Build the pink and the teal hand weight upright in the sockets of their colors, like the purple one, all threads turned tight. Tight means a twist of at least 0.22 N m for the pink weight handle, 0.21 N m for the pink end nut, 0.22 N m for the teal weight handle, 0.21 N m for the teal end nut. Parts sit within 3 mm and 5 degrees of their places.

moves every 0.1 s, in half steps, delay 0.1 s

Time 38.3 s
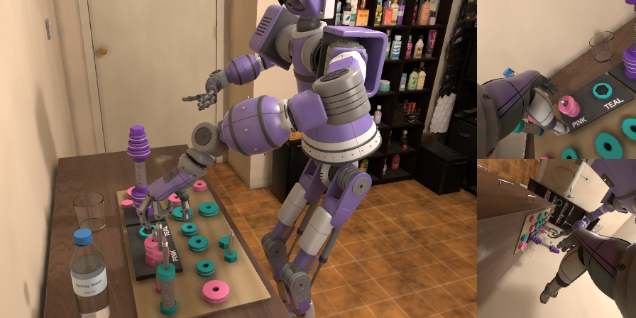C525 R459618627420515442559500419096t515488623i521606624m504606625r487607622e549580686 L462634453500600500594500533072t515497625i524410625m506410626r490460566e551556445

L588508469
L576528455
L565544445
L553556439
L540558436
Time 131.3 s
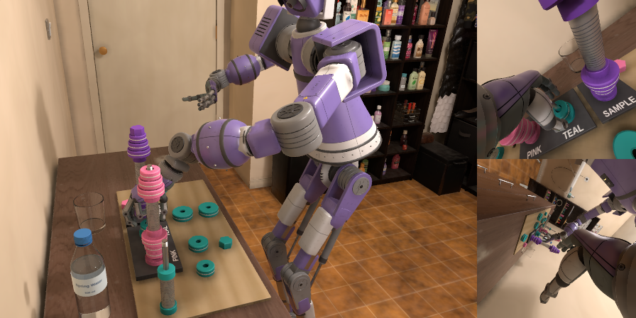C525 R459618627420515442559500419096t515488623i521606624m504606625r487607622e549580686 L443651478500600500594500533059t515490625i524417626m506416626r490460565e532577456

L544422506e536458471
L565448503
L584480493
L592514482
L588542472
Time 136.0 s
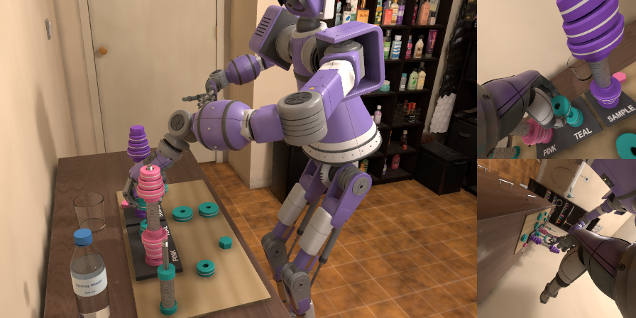C525 R459618627420515442559500419096t515488623i521606624m504606625r487607622e549580686 L444637477500600500594500533042t515482624i524425625m506426625r490457556e534571453

L500542500
L502550501t501480496i499510499m500509498
L502546501t500494500i500503500m500503500
L500530500t500501500i500499500m500499500
L500512500t500501500
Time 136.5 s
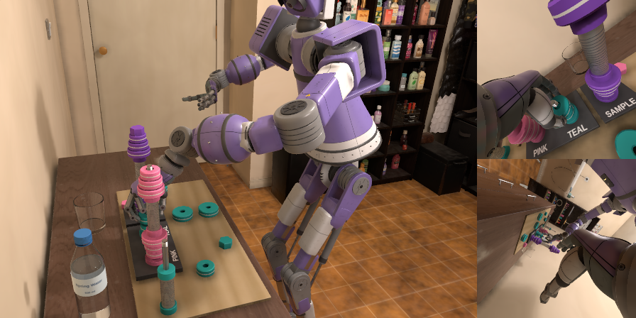C525 R459618627420515442559500419096t515488623i521606624m504606625r487607622e549580686 L444647477500600500594500533043t515482624i524425625m506425625r490457556e533576455

Lt500501499i500498499m500498499
Lt500502500i500498500m500498500
L500502500t500506500i500494500m500494500r500501502
Lt500507500i499493500m500493500r500501505
Lt500504500r500503506
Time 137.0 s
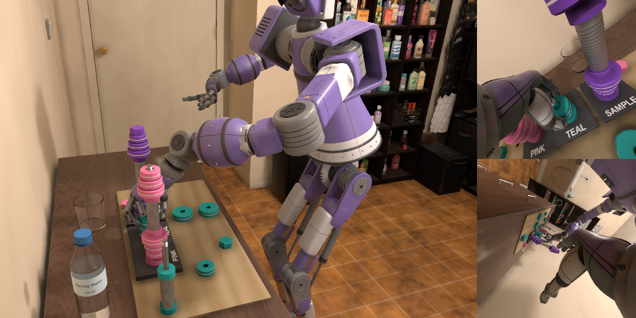C525 R459618627420515442559500419096t515488623i521606624m504606625r487607622e549580686 L444649477500600500594500533051t515487624i524421625m506421625r490457557e533577456

L500498500t501500500i500499500m500499500r500502506
L500484500t500504500i500495500m500495500r500501505
L500462500500502500500t500506500i500493500m500493500
L508442506500512500500i500494500
L521434512500526500500r500500501e523458477
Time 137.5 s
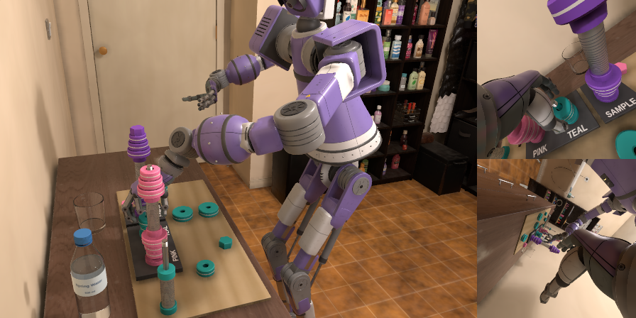C525 R459618627420515442559500419096t515488623i521606624m504606625r487607622e549580686 L444646477500600500595500532067t515494624i524412625m506412625r490460565e533576455

L533444522500534500500
L543464533501536498500
L547488541501536498500
L542506545500536500500
L537524546501534498500
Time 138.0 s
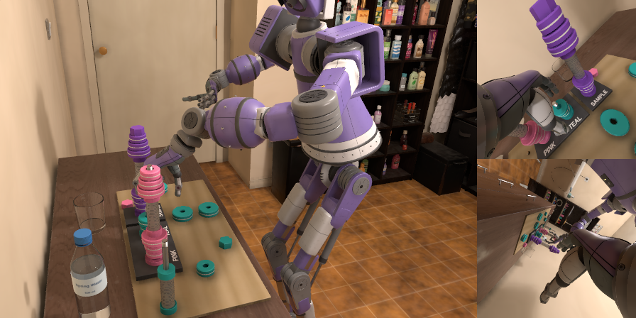C525 R459618627420515442559500419096t515488623i521606624m504606625r487607622e549580686 L453634484500600500600500504072t515497624i524410625m506409625r490460566e542568449

L529534546501534498500
L523542544500536500500
L519546544500536500500
L514550543500534500500e482510509
L513556542500534500500
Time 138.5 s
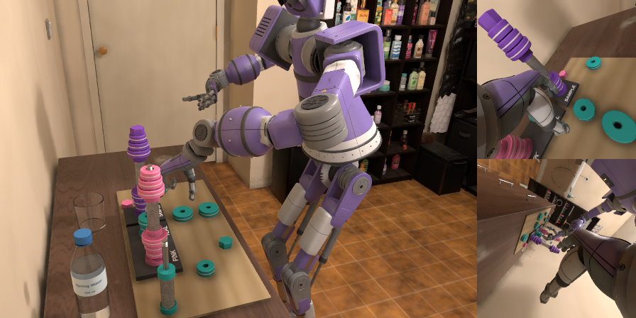C525 R459618627420515442559500419096t515488623i521606624m504606625r487607622e549580686 L460643497500600500596500470072t515497624i524410625m506409625r490460566e543571449

L508552534500530500500
L504546527501522498500
L500526514502512501500
L501510506
hold
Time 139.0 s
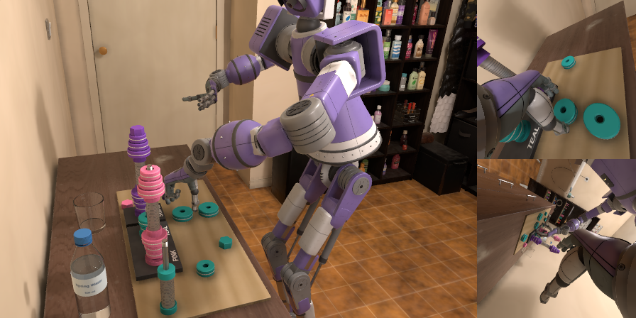C525 R459618627420515442559500419096t515488623i521606624m504606625r487607622e549580686 L462655505500600500586500449072t515497624i524410625m506409625r490460566e537575453

L500500500
Lt500499500i500502500m500501500
L500510500t500493500i500508500m500507500
L500522500t500488500i500513500m500512500
L500532500t500488500i500513500m500512500
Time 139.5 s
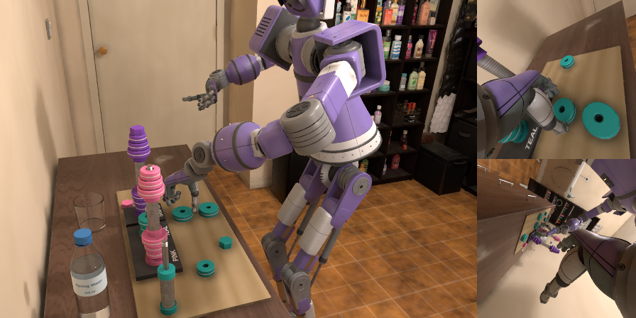C525 R459618627420515442559500419096t515488623i521606624m504606625r487607622e549580686 L462657505499600500586501449064t515493624i524415625m506414625r490460566e537576453

L498532499t500489500i500511500m500512500
L500524500t501501500i500501500m500501500
L501516498499500497500t502491499i499503499m500502499r500500499
Lt502489499i499504499r500500497
Lt502487499i499506500m500504499
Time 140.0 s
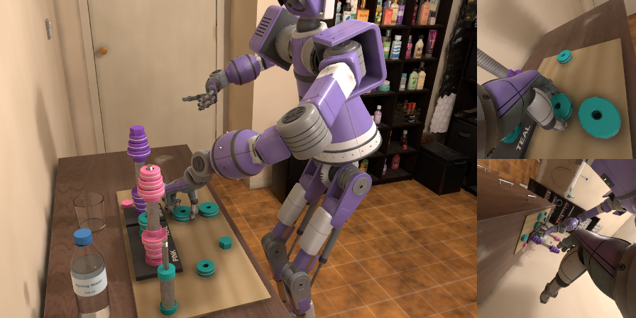C525 R459618627420515442559500419096t515488623i521606624m504606625r487607622e549580686 L462663505500600500586500449052t515488624i524422625m506421625r490460566e536579454

Lt501487499i499507500m500505499r500500497
Lt501486498i499508499m500506499r500499498
L500500500t501485498i499509499m500506499r500499498
L501486498500496500500t501484498i499509499m500507499r500499498
L500466493500490500500t502483498i499510499
L496448485499480502500t502482498
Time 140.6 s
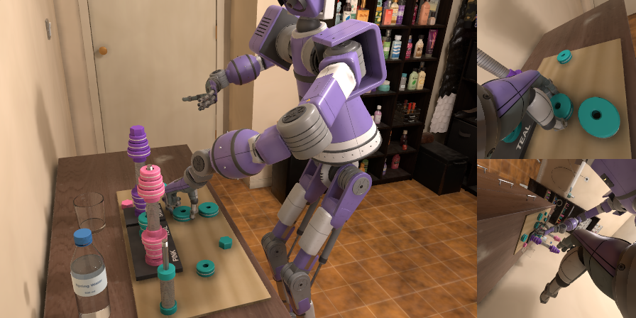C525 R459618627420515442559500419096t515488623i521606624m504606625r487607622e549580686 L462662505501600500586499450051t515487624i524422625m506422625r490459561e536579454

L495438475499472502500t502480497i499511498m500508498r500500499
L494436469500468500500
L491440467500468500500t501478497i498513498m500509498r500500498e515478488
L487446465500466500500t501477496m500510498e509478489
L484454466500466500500e507484493
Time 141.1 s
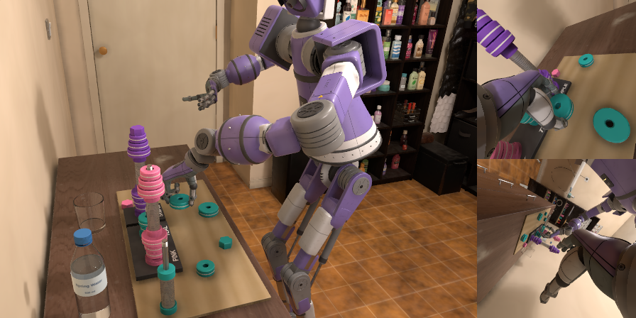C525 R459618627420515442559500419096t515488623i521606624m504606625r487607622e549580686 L461647498500600500596500473050t515487624i524422625m506422625r490458559e542574450

L482458462500466500500t502475495i499514498m500511497r500499499e502488497
L478458461500468500500e498486499
L473466461500468500500t502473494i498515497e492490502
L467470459500468500500t502472494i498516497m500512497r500500499e485492504
L461480457500466500500t502471494i498517497m500513497e476496508
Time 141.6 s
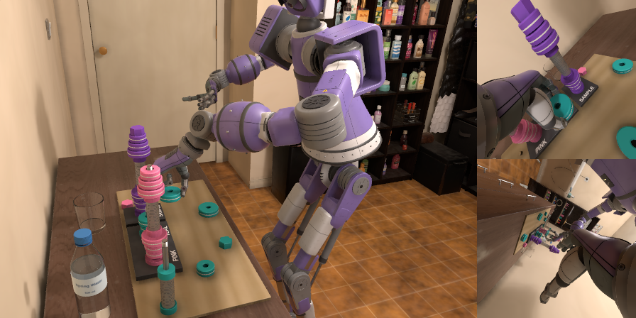C525 R459618627420515442559500419096t515488623i521606624m504606625r487607622e549580686 L455636488500600500600500504049t515486624i524422625m506422625r490458558e542571449

L456488458500468500500t502470493m501513496
L454500465500472500500
L463510476499478502500
L481514489497488501500
hold
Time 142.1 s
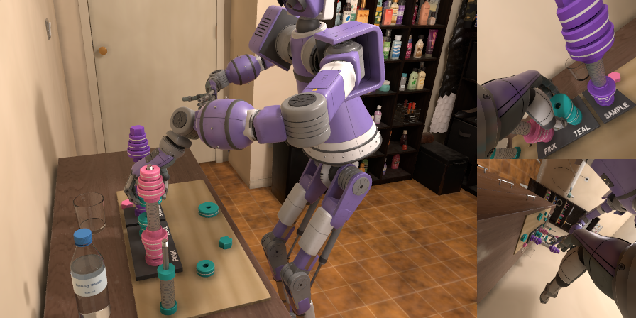C525 R459618627420515442559500419096t515488623i521606624m504606625r487607622e549580686 L444635478500600501595500531049t514486624i524422625m506422625r490458557e535572453

L500498500500500500500t503470493r500499499
hold
hold
L500500500
L501502498
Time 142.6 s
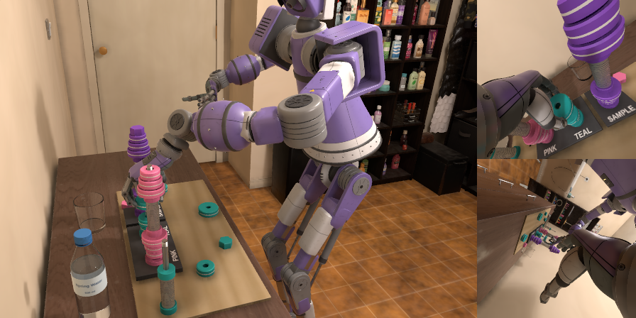C525 R459618627420515442559500419096t515488623i521606624m504606625r487607622e549580686 L443636477500600500594500533049t514486624i524422625m506422625r490457556e534572453

L503508499
L502514501
L500522500
L500530500t503472494i498516497m500512497
L500530500t501487499i499507499m500506499
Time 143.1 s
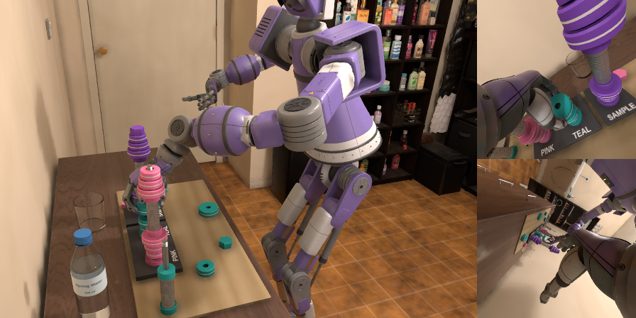C525 R459618627420515442559500419096t515488623i521606624m504606625r487607622e549580686 L444640477500600500594500533049t514486624i524422625m506422625r490457556e534574454

L502524501t500501500i500499500m500499500
L500510500
Lt500501500i500498500m500498500
Lt500501500i500498500m500498500
Lt500503500i500496500m500496500
Lt500508500i499491500m500491500r500502504
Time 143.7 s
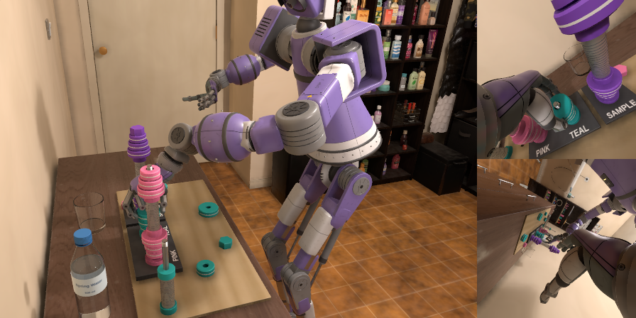C525 R459618627420515442559500419096t515488623i521606624m504606625r487607622e549580686 L444645477500600500594500533055t514489625i525420625m506420625r490457556e534576455

Lt501506500i499493500m500493500r500501505
Lr500501505
L500488500t500496500i500504500m500505500r500502507
L500468500t500491500m500505500e502480494
L513452499t500496500i500505500m500505500e512472486
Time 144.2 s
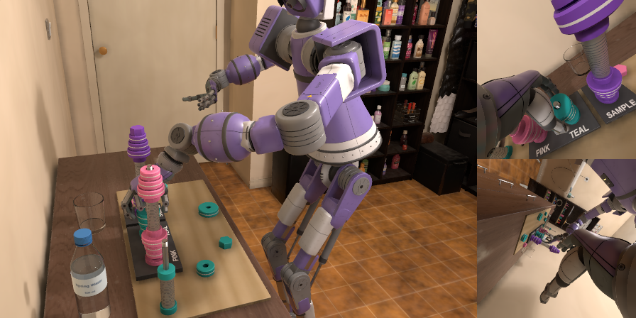C525 R459618627420515442559500419096t515488623i521606624m504606625r487607622e549580686 L444645477500600500594500533069t515495625i524412625m506412625r490458561e534576455

L536444497t500497500i500505500m500505500r500500501e532470478
L559446491t500497500e552472469
L578450484i500503500m500502500e571470466
L588462479m500502500
L588462472t501490499i499506500m500505499r500499498
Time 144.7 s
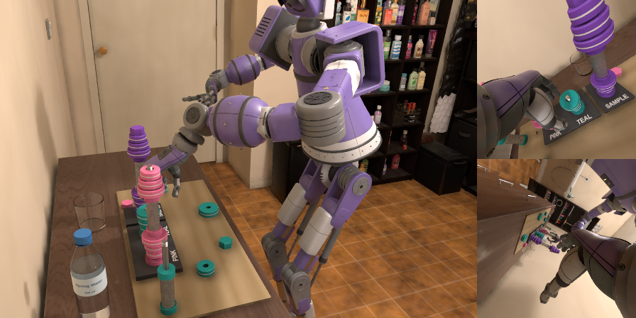C525 R459618627420515442559500419096t515488623i521606624m504606625r487607622e548580686 L456630475500600500594500533052t515487625i524420626m506421626r490460566e545568448

L589468463t500499500i500501500m500500499r500499500
L584468453i500499500m500498500r500500501
L576468440
L563470427
L544472416
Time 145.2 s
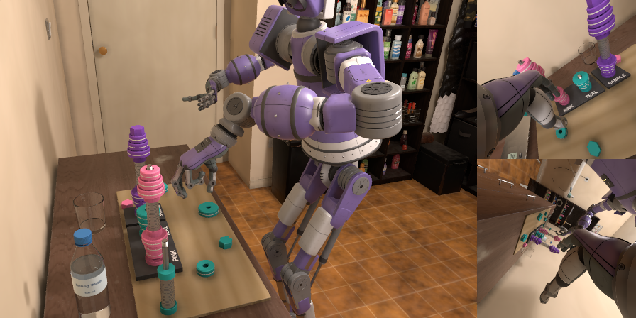C525 R459618627420515442559500419096t515488623i521606624m504606625r487607622e548580686 L477622466500600500594500533049t515485625i524422626m506421625r490460566e571561443

L523476407
L499478403
L478482403
L462486410
L449490411
